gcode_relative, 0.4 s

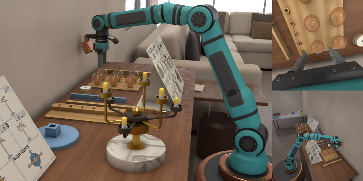R 884 -21 104, 0 0 -100, -27 96 1, 72. Base. Camera -48 1437 537, 42 -85 -32, -89 -45 2

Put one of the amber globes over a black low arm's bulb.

G91 G1 X-0.3 Y0.6 Z-41.3 A-0.5 B0.0 C0.0 S72.4
